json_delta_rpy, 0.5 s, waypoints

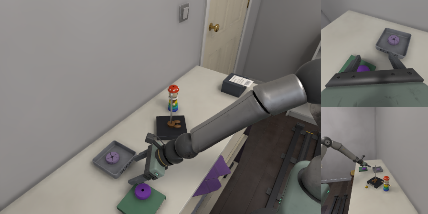R 588 407 80, 65 44 -62, 56 -83 0, 84. Camera 243 680 701, 49 -60 -63, -79 -62 -2

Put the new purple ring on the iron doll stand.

{"arm": {"position": {"x": -72.3, "y": 7.0, "z": -2.3}, "rotation": {"roll": 0.1, "pitch": 0.2, "yaw": 6.8}}}
